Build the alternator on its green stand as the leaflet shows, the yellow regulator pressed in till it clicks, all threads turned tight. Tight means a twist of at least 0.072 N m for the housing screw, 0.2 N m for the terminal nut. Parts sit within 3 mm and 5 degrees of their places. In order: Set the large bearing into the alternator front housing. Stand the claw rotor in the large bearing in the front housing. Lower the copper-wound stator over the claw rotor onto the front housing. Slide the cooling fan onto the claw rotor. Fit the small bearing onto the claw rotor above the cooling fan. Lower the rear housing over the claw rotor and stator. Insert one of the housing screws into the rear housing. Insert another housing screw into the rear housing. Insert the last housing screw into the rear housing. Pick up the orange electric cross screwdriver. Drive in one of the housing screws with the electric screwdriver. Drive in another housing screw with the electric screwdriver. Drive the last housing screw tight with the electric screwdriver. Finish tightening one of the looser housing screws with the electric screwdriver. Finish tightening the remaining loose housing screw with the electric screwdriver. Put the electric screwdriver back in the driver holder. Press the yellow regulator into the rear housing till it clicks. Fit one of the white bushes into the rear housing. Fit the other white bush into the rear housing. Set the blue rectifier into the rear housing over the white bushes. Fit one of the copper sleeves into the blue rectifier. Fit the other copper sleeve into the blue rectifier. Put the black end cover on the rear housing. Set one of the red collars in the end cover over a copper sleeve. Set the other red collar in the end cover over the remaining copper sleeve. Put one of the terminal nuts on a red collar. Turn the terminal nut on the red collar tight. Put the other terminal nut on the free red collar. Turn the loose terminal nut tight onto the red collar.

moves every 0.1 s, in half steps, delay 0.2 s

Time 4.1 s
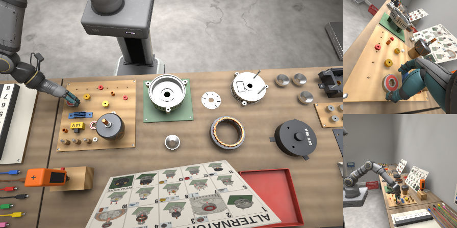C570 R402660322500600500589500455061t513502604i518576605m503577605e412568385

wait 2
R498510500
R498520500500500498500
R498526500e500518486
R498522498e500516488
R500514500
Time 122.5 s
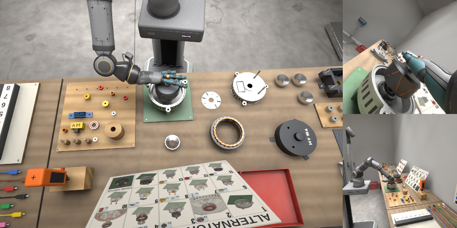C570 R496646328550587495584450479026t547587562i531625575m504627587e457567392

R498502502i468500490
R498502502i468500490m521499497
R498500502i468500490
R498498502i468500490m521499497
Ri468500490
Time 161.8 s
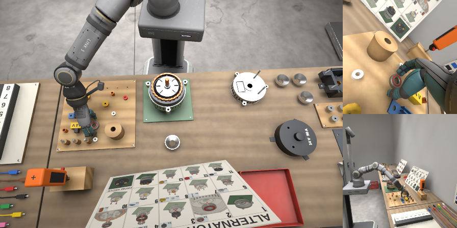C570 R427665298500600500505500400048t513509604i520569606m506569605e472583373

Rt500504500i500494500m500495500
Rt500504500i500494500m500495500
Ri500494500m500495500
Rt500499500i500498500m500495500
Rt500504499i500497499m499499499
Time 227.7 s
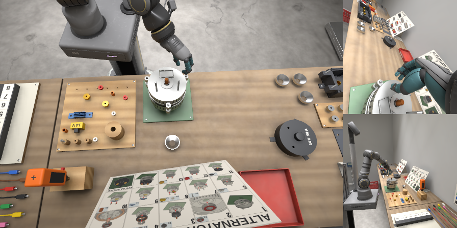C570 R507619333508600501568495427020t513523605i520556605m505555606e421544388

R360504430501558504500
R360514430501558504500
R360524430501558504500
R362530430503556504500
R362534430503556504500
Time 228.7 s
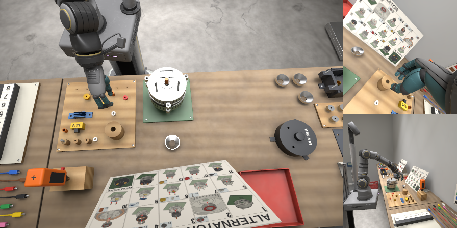C570 R451623304504600498495499400020t513523605i520556605m505555606e416542394

R369552433502554502500
R371556435502554502500
R378564438502550502500
R389568444502546502500
R409572455500536502500
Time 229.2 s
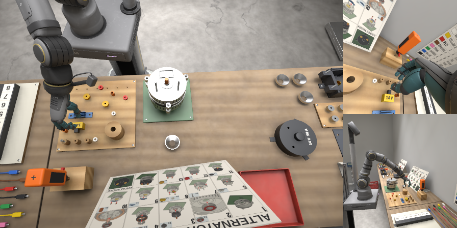C570 R426632292502600499460500408020t513523605i520556605m505555606e412546380

R433572467500528502500
R460566478500516502500e489534449
R480554489
R491534497500504500500
R498516500
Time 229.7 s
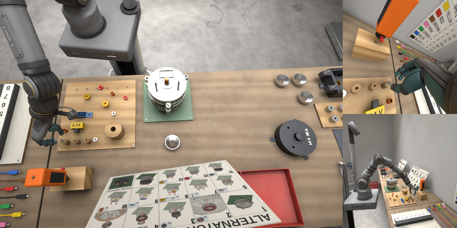C570 R405648281501600500435501424020t513523605i520556605m505555606e408554365

R500504500
hold
hold
R500508500
R500516500498498502500
R500522500
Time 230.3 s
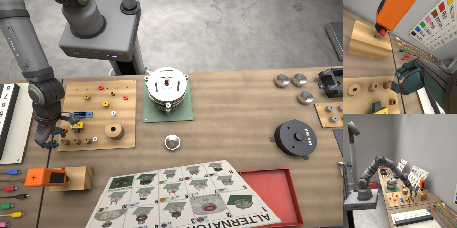C570 R404653281501600500433501425020t513523605i520556605m505555606e408556362

R500520500
R500512500500500500500
hold
hold
R498500500t500503500i500497500m500497500
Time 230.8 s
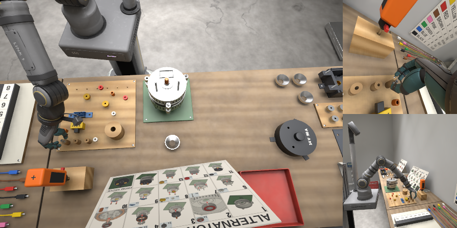C570 R404656281500600500434499425020t513523605i520556605m505555606e409557360

Rt500506500i500494500m500494500
hold
Rt500505500i500494500m500494500
Rt500505500i500494500m500494500
Rt500505500i500494500m500494500
Rt500505500i500494500m500494500
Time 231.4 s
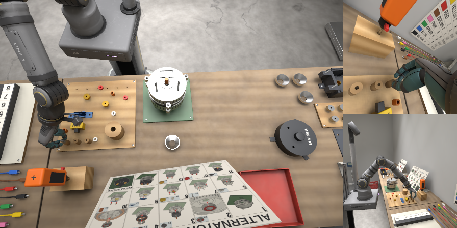C570 R404656281500600500434500425010t513528605i520551606m505550606e409557360

Rt500502499i500499499m500498499
hold
hold
Rm500500499
hold
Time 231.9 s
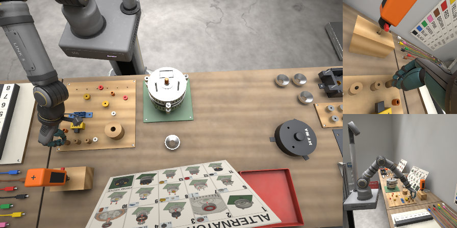C570 R404656281500600500434500425002t513531605i520545605m505546606e409557360

hold
R498482500
R500464500
R503440504
R512426508
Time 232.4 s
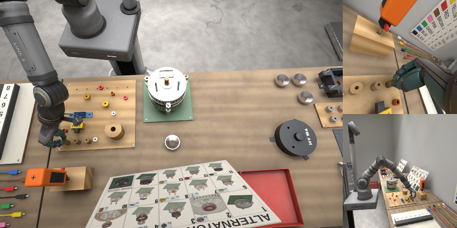C570 R404656281500600500434500425002t513531604i520546605m505546606e409557360

R535424525500496500500
R560428543500494500500
R588436562500490500500
R606442573502490500500
R615450580502488500500
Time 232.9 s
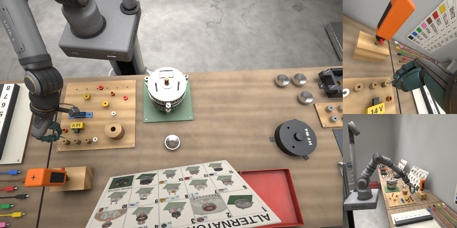C570 R409642284500600499435499424002t513531604i520546605m505547606e410551369

R620454583502488500500
R620460585500488500500
R620462585500488500500
R620464583502488500500
R622466583502488500500
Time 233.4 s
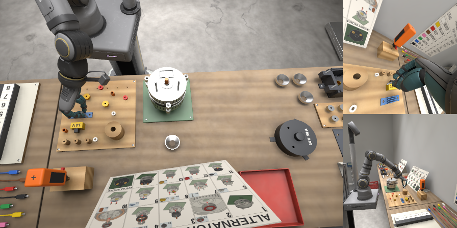C570 R433631300500600499442499419002t513531604i520546605m505547606e416544384

R622468585502488500500
R622470585500488500500
R615476582502488500500
R606482575502488500500
R592492563502490500500
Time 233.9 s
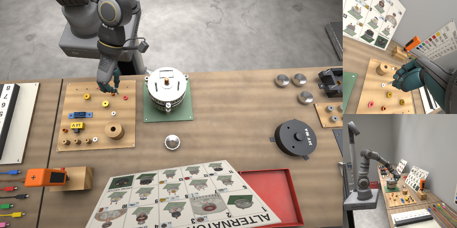C570 R458624318499600499449499414002t513531604i520546605m505547606e419543392

R576500552
R553512536500496498500
R530520521500496498500
R512518510
hold
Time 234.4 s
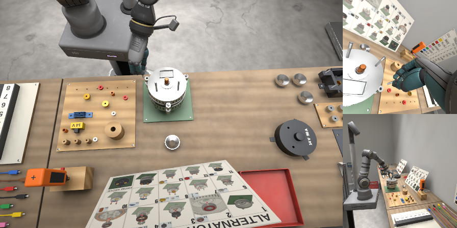C570 R478623332499600500454499411002t513531604i520546605m505547606e423544389

hold
R498500498
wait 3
R498500498502500500500
R498500498504500497500
R496502499
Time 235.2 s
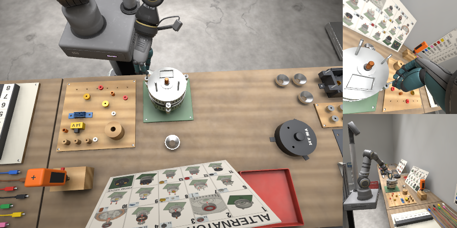C570 R479625333500600499456500410002t513531604i520546605m505547606e424544388

R496502499504500497500
R496504499504500497500
R496504499504500497500
hold
hold
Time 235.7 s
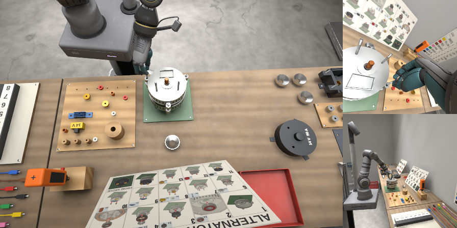C570 R479626333501600502456502410002t513531604i520546605m505547606e424544388

hold
R498500500
R496500501498500502500
hold
R498500500
R498500500
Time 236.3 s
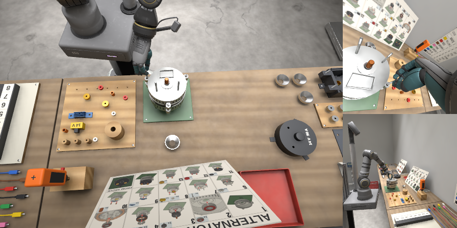C570 R479626333502600502456503410002t513531604i520546605m505547606e424544388

hold
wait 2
R498500500498500500500
R500502500
R500506500
R500508500
